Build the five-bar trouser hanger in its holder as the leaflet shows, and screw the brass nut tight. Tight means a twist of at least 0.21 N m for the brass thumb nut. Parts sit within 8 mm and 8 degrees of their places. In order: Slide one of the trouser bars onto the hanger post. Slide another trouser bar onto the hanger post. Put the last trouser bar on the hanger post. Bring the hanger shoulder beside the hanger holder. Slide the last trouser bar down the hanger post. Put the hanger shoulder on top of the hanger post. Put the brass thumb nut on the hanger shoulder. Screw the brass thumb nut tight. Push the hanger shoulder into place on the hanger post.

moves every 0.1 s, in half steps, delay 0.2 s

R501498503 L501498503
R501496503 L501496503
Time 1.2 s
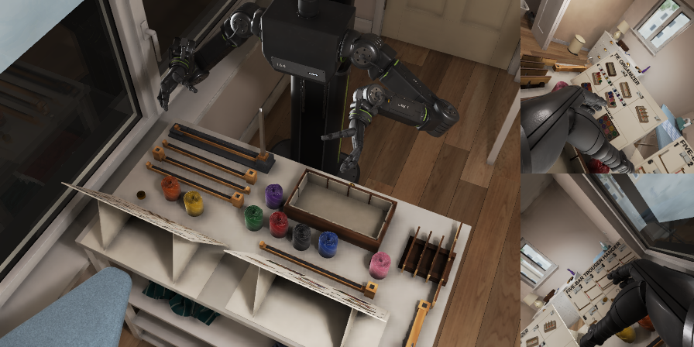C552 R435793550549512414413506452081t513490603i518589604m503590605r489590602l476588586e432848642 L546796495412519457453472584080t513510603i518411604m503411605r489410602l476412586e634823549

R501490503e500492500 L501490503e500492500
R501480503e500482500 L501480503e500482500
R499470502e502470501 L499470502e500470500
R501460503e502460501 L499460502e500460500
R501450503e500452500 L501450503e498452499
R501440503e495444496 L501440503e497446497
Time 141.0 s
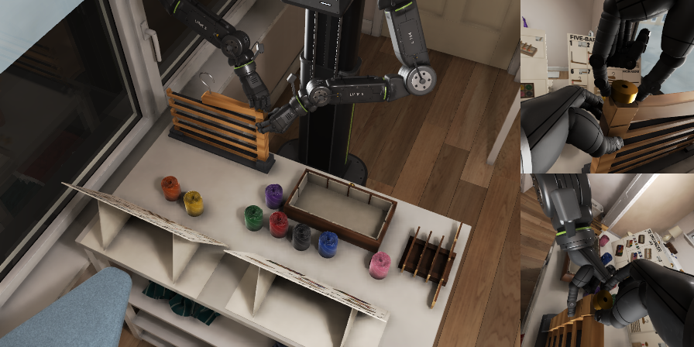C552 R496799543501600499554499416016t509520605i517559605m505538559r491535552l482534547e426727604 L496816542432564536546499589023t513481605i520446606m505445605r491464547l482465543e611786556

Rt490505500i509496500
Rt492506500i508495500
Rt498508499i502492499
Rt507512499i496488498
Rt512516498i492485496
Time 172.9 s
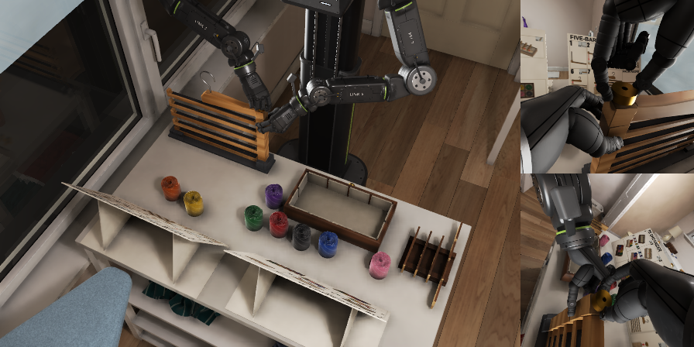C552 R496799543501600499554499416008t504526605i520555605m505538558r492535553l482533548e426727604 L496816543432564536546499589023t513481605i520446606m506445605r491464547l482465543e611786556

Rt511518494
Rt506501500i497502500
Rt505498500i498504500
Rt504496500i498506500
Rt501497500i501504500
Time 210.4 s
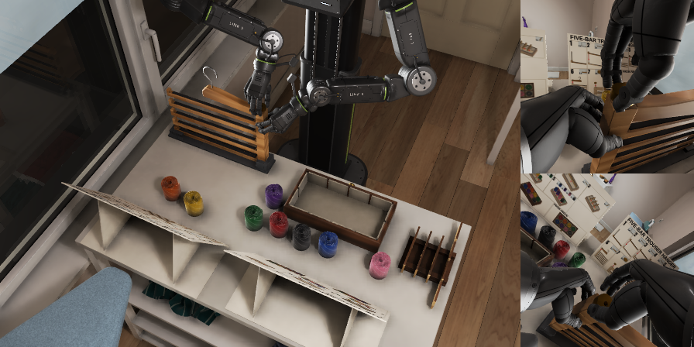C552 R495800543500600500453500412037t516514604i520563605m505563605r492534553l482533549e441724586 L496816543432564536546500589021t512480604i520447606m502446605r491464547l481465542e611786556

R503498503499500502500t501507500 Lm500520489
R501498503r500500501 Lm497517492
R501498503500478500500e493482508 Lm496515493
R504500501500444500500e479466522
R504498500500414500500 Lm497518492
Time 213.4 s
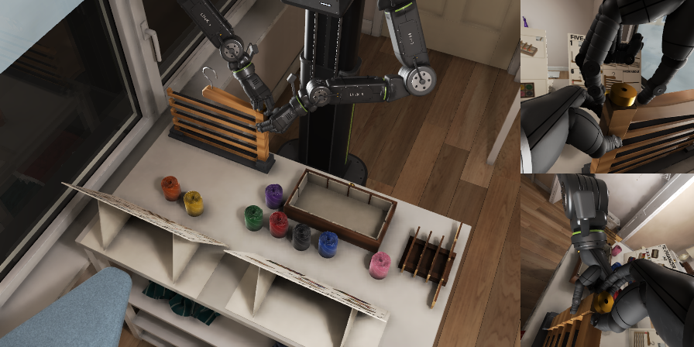C552 R496799543500600500570500429032t512517604i520561605m505561605r492534555l482532550e438704593 L496816542432564536546499589021t512480604i519446606m509446605r491464547l481465542e612787556

Rt500504500i500495500m500495500
Rt500504500i500495500m500499500 Lm497518491
Rt500502499i500498499m500498499
Rt501512497i499495498m500494497r500500499l500501499
Rt502520494i498491497m500489496r500500497l501500498
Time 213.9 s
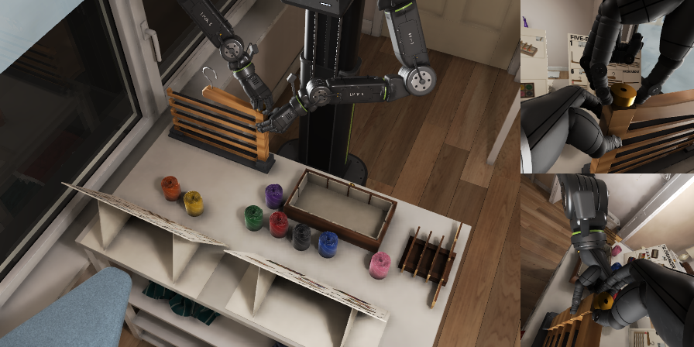C552 R496799543500600500570500429022t513522604i520555605m505557605r492534555l482533549e438704593 L496816543432564536546499589021t511480604i518446606m508446605r491464547l481465542e611787556

Rt502524492i498488496m499487495
R501500503500506500500m499487495l501500498
R502500501500520500500t503523492m499487495r500500498l500500498
R500500500500534500500r500500498l500500498 Lt505457476i498526488m497519491
R500500500500542500500r500500498l500500498
R497500501500546500500
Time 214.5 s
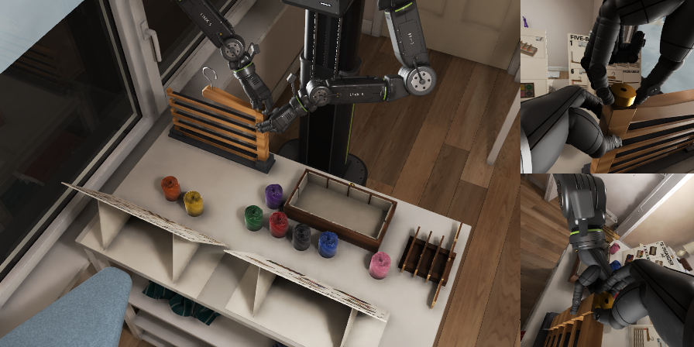C552 R496799543500600500563500422020t512523604i520554605m504556605r492534551l482533546e435708595 L496816542432564536546499589021t512480604i518446606m508446605r491464547l481465542e611787556

R497500501499548502500r500500498l500501498
R497498501497548501500
R497498501498548499500
R496498500498548499500r500501498l500501499
R497500501500548500500
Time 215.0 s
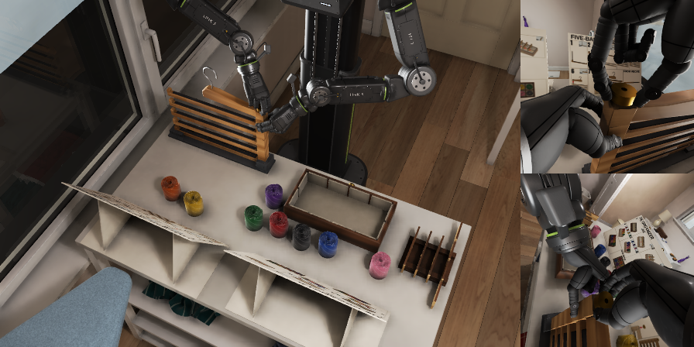C552 R496799543500600500534500406019t512523604i520554605m504556605r492534549l482534544e430719598 L496816542432564536546499589021t512480604i519446606m509446605r491464547l481465542e611787556

R497500501500548500500
R499498502499548502500e511522483 Lt506457476m495519490
R499498504499548502500
R499500504499548502500i497487496r499501499l500501499
R500500504500548500500e521512474 Lm498521489
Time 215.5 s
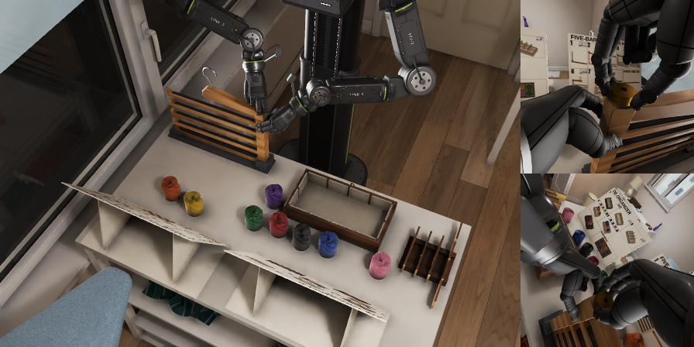C552 R496799543500600500499500400019t512523604i521555605m504555605r492535548l482535543e432726596 L496816542432564536546499589021t512480604i519446606m506445606r491464547l481465542e611787556

R500500504500548500500e531496465
R500498504500548500500e534486461
R499500502499548502500e540480457
R499500502499542502500i498486496m500490496r500501500e536480462
R499498504499528502500
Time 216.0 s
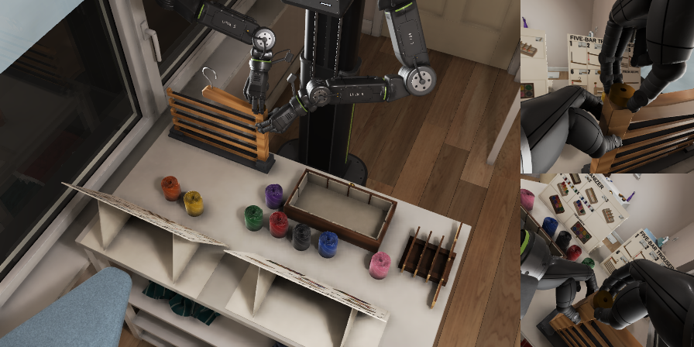C552 R496799543500600500465500406019t511523604i520555605m504554605r491536547l481535542e438725589 L496816543432564536546500589021t512480604i519446606m505446605r491464547l481465542e611787556

hold
hold
hold
hold
Rt506523491i498486495
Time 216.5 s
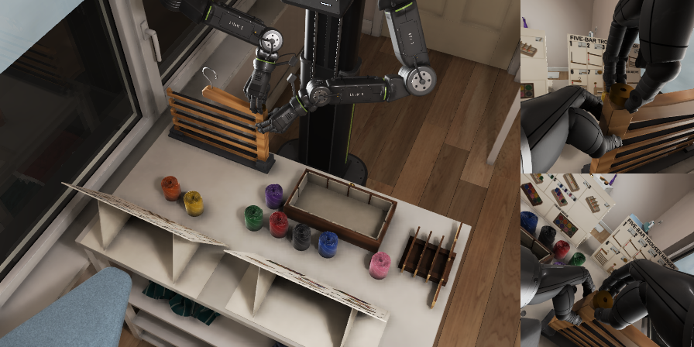C552 R496799543500600499454499411019t511524604i521555605m504554605r491536547l482536542e441724585 L496816542432564536546500589021t512480604i518446606m505446605r491464547l481465542e611787556

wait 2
R501498503
Rt504516495i497490497m500493498
Rt501505499i499497499m500498499e503490497
R499500502t500499500i500501500m500501500
Rt500499500i500501500m500501500
Rt500499500i500502500m500502500
R501500503500502500500t500498500i500502500m500503500
Rt500494500i500507500m500506500r500500501l500500501
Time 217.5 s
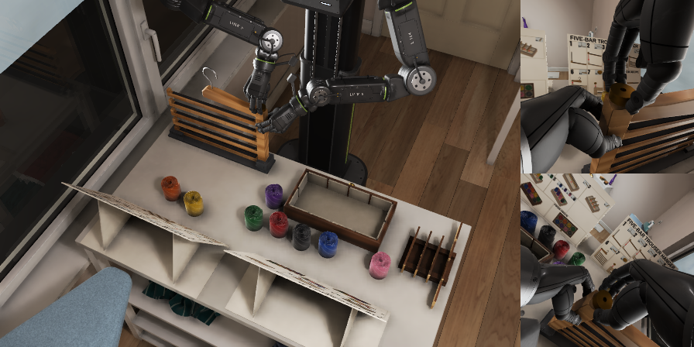C552 R495799543500600500454499411023t511521604i521557606m504556605r491536547l482536542e441723585 L496816543432564536546500589021t512480604i518446606m505446605r491464547l481465542e611786556

Rt501494500m500506500r500499504l500499503
R502498501t501496500i499504500m501504500r500497504l501498505
R502498501500498500500r500499503l500499503
R502498501500474500500l501499504e493474508
R504498501500440500500r500500502l501499503e479456522
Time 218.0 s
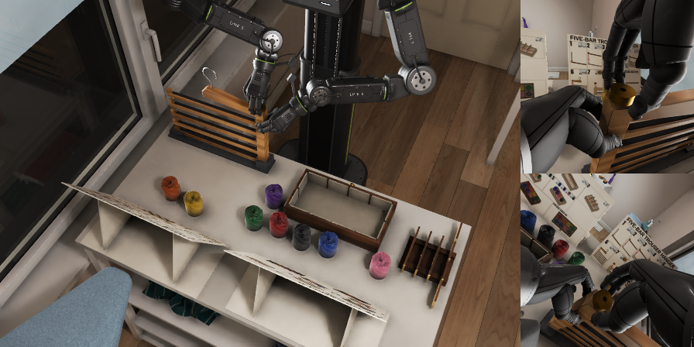C552 R495800543500600500453499412035t512516604i521564606m505563605r491534551l482534546e442723585 L496816542432564536546500589021t512480604i518446606m505446605r491464547l481465542e611786556

R504498501500412500500
R503498503502398501500l500500501
R502500505503394499500r500500502l500500501e457474552
R500498504501392498500e465478547
R501498503499392497500r500500502e479468533
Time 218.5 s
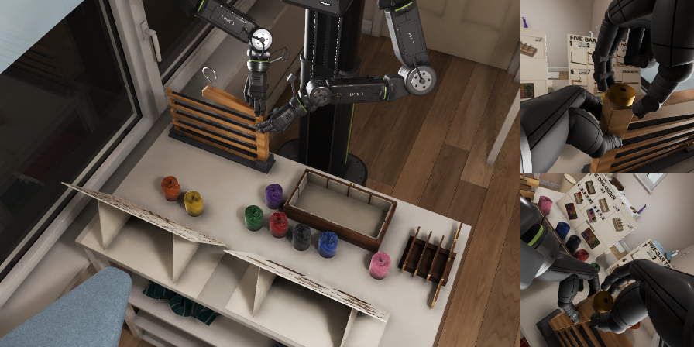C552 R496800543499600501509501400035t512515604i520564606m505563605r491534553l482533549e436715592 L496816543432564536546500589021t512480604i518446606m505446605r491464547l481465542e611786556

R504498501499392497500
R502496501499418497500
R501494498498452499500
hold
hold
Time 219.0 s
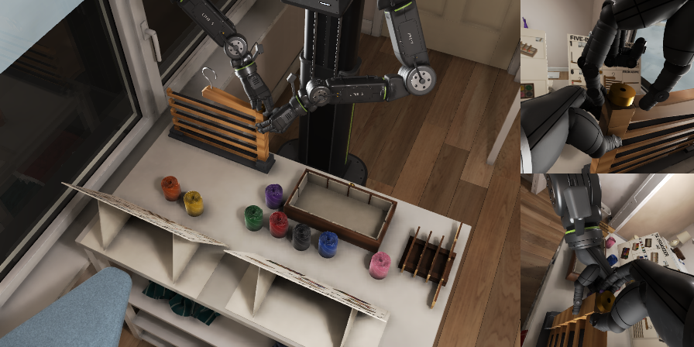C552 R496800544500600500567501425036t515515604i520564606m505563605r491534555l482533550e437704593 L496816542432564536546500589021t512480604i518446606m505445605r491464547l481465542e611787556

hold
R501500503
Rt500504500i500495500m500496500
Rt500505500i500494500m500495500
Ri500494500
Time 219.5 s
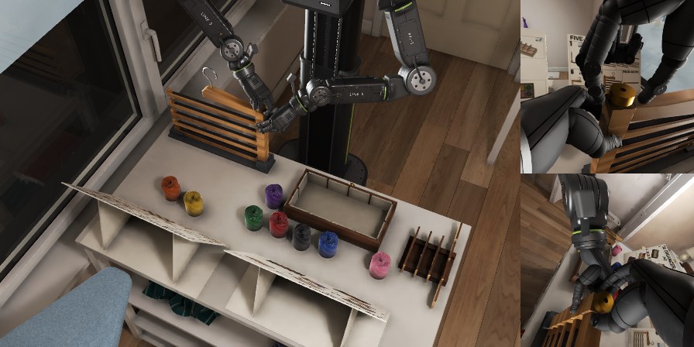C552 R496799543500600500570500429034t512516604i520563606m505562605r491534555l482533550e438703592 L496816542432564536546500589021t512480604i518446606m505446605r491464547l481465542e611787556

Rt500504500i500494500m500495500
Rt500504500i500494500m500495500
Ri500494499m500498500
Rt501500500i500497499
Rt501510498i499494498m500495498r500500499l500500499
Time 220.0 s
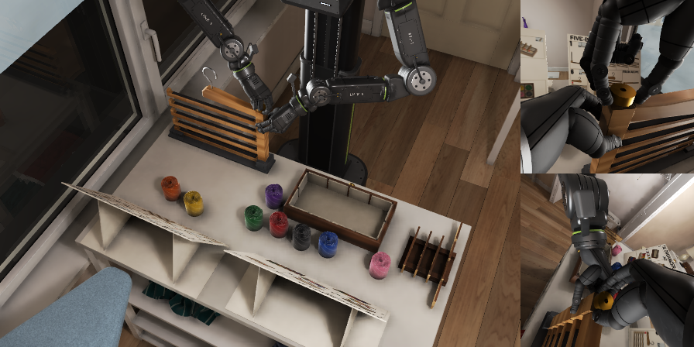C552 R496799543500600500570500429020t513522604i520554605m506556605r491534555l482533550e438703592 L496816542432564536546500589021t512480604i518446606m505446605r491464547l481465542e611787556

Rt502519494i498490497m499491496r500500498l500500498
Rt501520494i498489497m499490496l501500498
R501500503500504500500t501516495i498490497r500500498l501500498
R502500501500518500500m500491497r500500498l501501498
R500500500500534500500r500500498
R497500501500544500500r500500498l500500498
R497500501500546500500t503518495r500500498l500500498
R497500501498548499500t504519494i498490497m499489496r500500498
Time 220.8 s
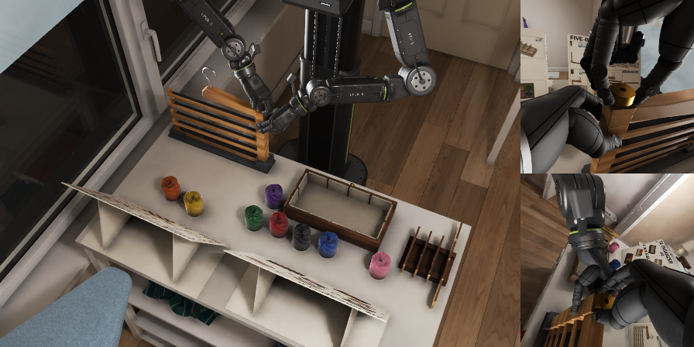C552 R496800543500600500561500421019t511523604i520553605m505556605r492534551l483534547e434709595 L496816542432564536546500589021t512480604i518446606m505445605r491464547l481465542e611787556

R496500500498548499500t505521492i498488496m499487495r500501498l500500498
R496498500498550499500t506523492r500501498
R496498500500550500500i498487496l500501498
R496498500500550500500m500486495r500501498
R497498503499548502500e507524488
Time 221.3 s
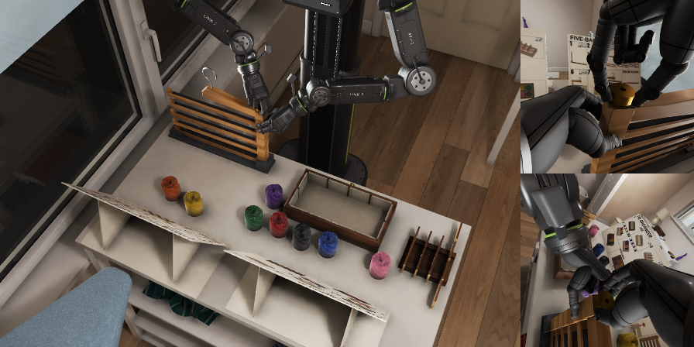C552 R496799543500600500528500404019t512524604i521553606m505556605r492535548l482534544e431720597 L496816542432564536546500589021t512480604i518446606m505445605r491464547l481465542e611787556

R497500503499548502500
R497500503499548502500
R497500503499548502500e517516477
R497500503500550500500
R496500505500550500500e527498468
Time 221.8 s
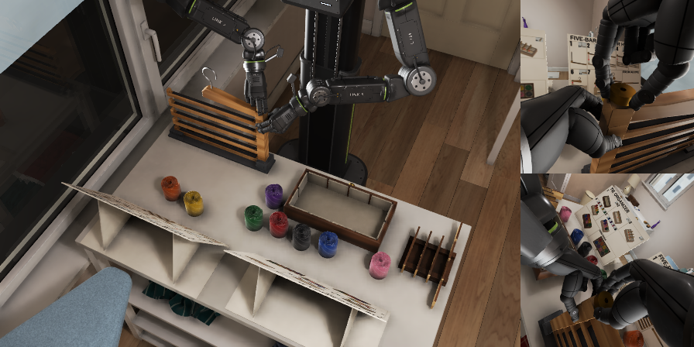C552 R496799543500600500497500400019t511524604i522553606m507557606r492536547l482535543e433725594 L496816542432564536546500589021t512480604i518446606m505445605r491464547l481465542e611787556

R496500505500550500500e536490462
R496500505501548503500t507523492m498485494l500501500e537482458
R496500505501544503500e540480462
R496500505501530503500
hold
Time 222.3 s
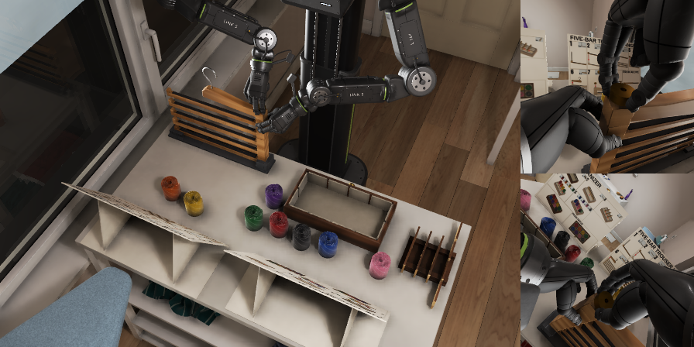C552 R496799543501600500463500407018t511524604i522552606m507557606r492536547l482535543e440724587 L496816542432564536546500589021t512480604i518446606m505446605r491464547l481465542e611787556

Rt508523491i496488495 Lt505457477
R496500505500504500500
hold
hold
R499498502500500500500
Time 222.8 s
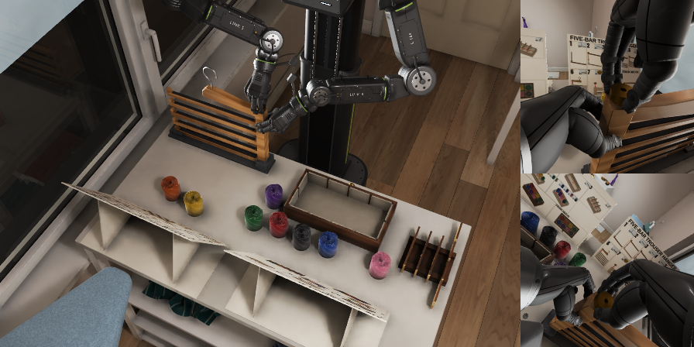C552 R496799543500600500454500411019t512523604i520553606m506556606r492536547l482535543e441723585 L496816543432564536546500589021t512480604i518446606m505446605r491464547l481465542e611786556

hold
hold
hold
hold
R501498503500500500500
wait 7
R499500504500502500500t505517495i499491497m499490496
R496500505502504501500t502505499i500497499m500497499e503488497
Rt500499500i500501500m500501500e503488497
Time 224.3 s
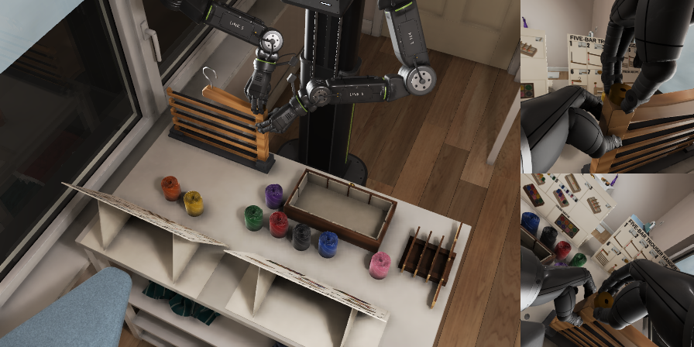C552 R496799543500600500455500411019t512523604i520553605m506556606r492536547l482535543e442723585 L496816543432564536546500589021t511480604i518446606m505446605r491464547l481465542e611786556

R496500505t500499500i499502500m500501500
Rt500498500i499502500m500502500
Rt500498500i499502500m500502500
Rt500494500i499506500m500506500r500500501l500500501
Ri499508499r500499503l500498502
